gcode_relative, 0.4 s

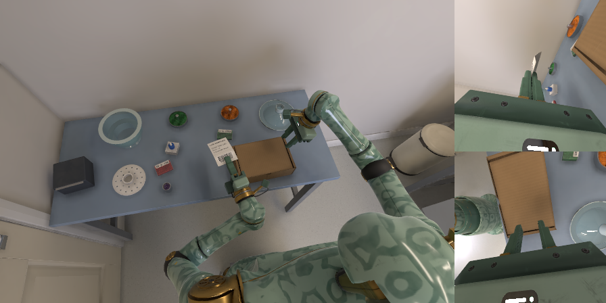R 545 -99 156, -2 35 -94, 100 5 -1, 32. L 496 139 173, 98 21 4, 3 3 -100, 0. Base. Camera 148 210 945, 44 -9 -89, -18 -98 1

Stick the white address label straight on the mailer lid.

T2 G91 G1 X1.4 Y-98.0 Z-5.1 A-2.7 B11.6 C-6.6 S0.3
